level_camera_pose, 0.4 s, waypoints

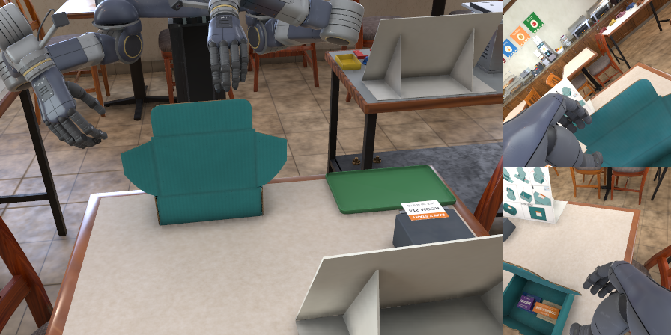R -318 418 927, 53 74 42, 15 41 -90, 54, tips 15 12 124, 21 81 125, 4 81 125, -12 82 122, -27 84 109. L -76 369 991, 1 96 -27, -6 27 96, 44, tips 15 -17 125, 21 -76 126, 4 -76 125, -13 -77 122, -28 -79 109. Base. Camera 1428, -2 50 87, 100 4 0
R420604482553574542515541410054t500500500i500500500m500500500r500500500l500500500 L481592498501596473494527596044t500500500i500500500m500500500r500500500l500500500 B500500500

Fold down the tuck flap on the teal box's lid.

R420605482553574542515540410053t499501500r500500499 L483588485501596473493527596045t500501500m500501500
